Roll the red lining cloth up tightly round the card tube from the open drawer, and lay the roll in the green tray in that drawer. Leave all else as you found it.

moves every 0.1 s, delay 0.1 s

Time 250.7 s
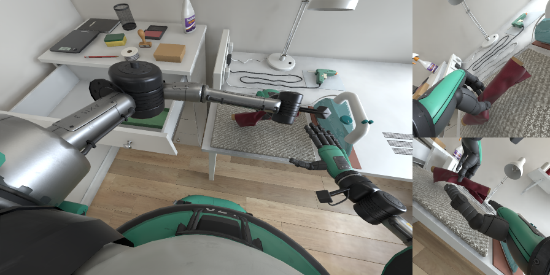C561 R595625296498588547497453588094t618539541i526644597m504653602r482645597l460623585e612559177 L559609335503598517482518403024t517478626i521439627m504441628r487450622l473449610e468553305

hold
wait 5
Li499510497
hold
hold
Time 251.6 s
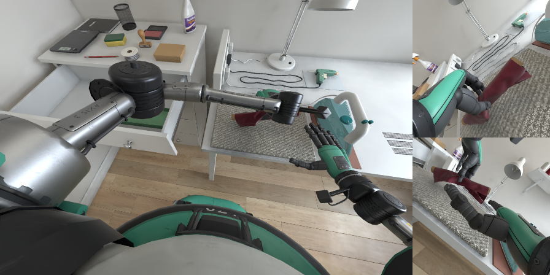C561 R595625296498588547497453588094t618539541i526644597m504653602r482645597l460623585e612559177 L559609335503598517482518403023t517478626i521439627m504441628r488450622l473449610e468553305

Lt499479495
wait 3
Li500510497
hold
hold
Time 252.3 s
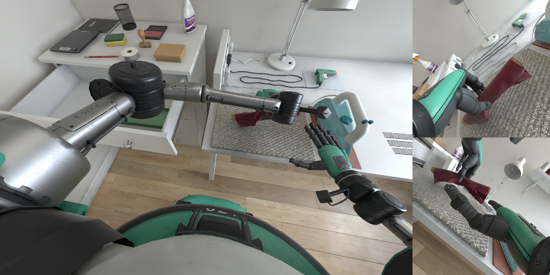C561 R595625296498588547497453588094t618539541i526644597m504653602r482645597l460623585e612559177 L559609335503598517482518403023t517478626i521439627m504441628r488450622l473449610e468553305

hold
Lt499478495
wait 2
Li499511497m501510496
Lt499477495
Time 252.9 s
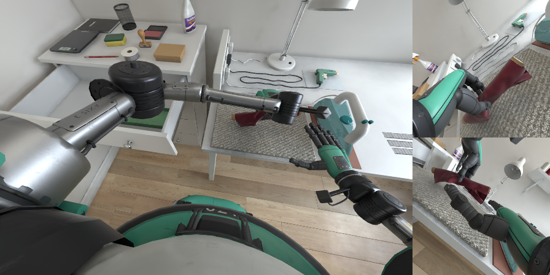C561 R595625296498588547497453588094t618539541i526644597m504653602r482645597l460623585e612559177 L559609335503598517482518403023t517478626i521439627m504441628r488450622l473449610e468553305

hold
L504499507500500503500t499476494i500511496
L509498517501501508500i500512496m500511495e518503493
L513498522502501510500t499475494e525502491
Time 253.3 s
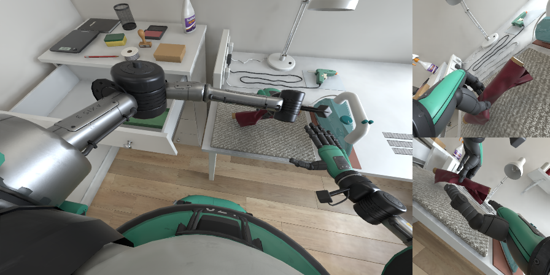C561 R595625296498588547497453588094t618539541i526644597m504653602r482645597l460623585e613560177 L561609338498598518481517403023t517478626i521439627m504441628r488451622l473449610e472554303

L513499521502501510500i499512496
L513497522502501510500
L512496522502501510500m501511496
L511498520502501509500
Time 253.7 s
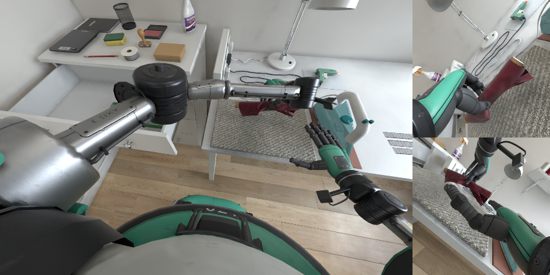C561 R595625296498588547497453588094t618539541i526644597m504653602r482645597l460623585e612559177 L566608348483597520477516404023t517478626i521439627m503441628r488451622l473449610e485551298

L510501517502501508500r500501500e530501480
L507505511501501506500t499474493e522506481
L503509504501501503500e512508487
L500512499501501501500
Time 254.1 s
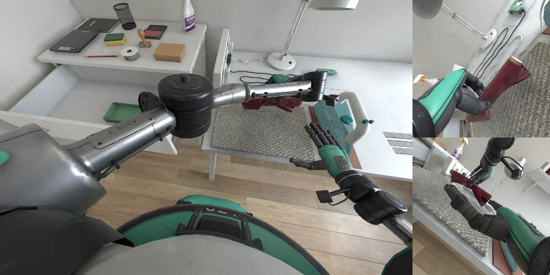C561 R595625296498588547497453588094t618539541i526644597m504653602r482645597l460623585e612559177 L569610353475594521474514405023t517478626i521439627m504441628r488451622l473449610e495553291

L499514495m501512495
L499514493501500500500i500513496
L499513492
L498512490
